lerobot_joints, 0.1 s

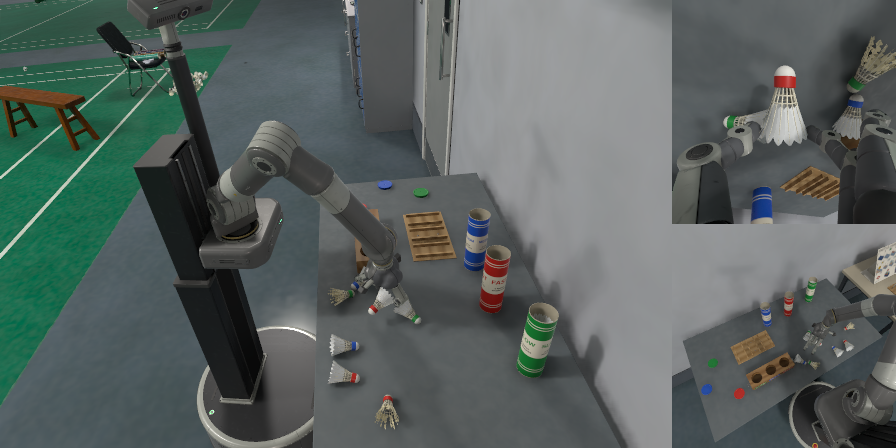R joints 44 43 33 118 -24 31 -147, 519 -49 96, 4 26 -97, -72 68 15, 59, tips 0 -43 176, 30 110 169, 0 39 178, -30 106 171. Torso joints 777. Base. Camera 580 -1068 1133, -16 79 -59, 99 12 -9
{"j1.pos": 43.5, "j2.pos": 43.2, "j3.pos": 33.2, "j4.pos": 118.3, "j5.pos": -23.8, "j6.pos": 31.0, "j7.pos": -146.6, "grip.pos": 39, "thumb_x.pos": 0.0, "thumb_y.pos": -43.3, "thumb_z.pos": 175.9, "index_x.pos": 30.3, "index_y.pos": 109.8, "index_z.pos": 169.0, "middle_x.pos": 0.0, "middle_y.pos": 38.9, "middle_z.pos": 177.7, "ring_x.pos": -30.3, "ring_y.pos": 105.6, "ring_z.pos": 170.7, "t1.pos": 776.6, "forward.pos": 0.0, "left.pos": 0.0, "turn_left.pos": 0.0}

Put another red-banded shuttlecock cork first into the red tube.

{"j1.pos": 46.9, "j2.pos": 39.1, "j3.pos": 36.8, "j4.pos": 121.6, "j5.pos": -19.1, "j6.pos": 23.2, "j7.pos": -142.1, "grip.pos": 29, "thumb_x.pos": 0.0, "thumb_y.pos": -40.2, "thumb_z.pos": 175.2, "index_x.pos": 30.3, "index_y.pos": 114.4, "index_z.pos": 166.2, "middle_x.pos": 0.0, "middle_y.pos": 33.3, "middle_z.pos": 176.8, "ring_x.pos": -30.3, "ring_y.pos": 105.3, "ring_z.pos": 170.9, "t1.pos": 776.5, "forward.pos": 0.2, "left.pos": 0.0, "turn_left.pos": 0.0}
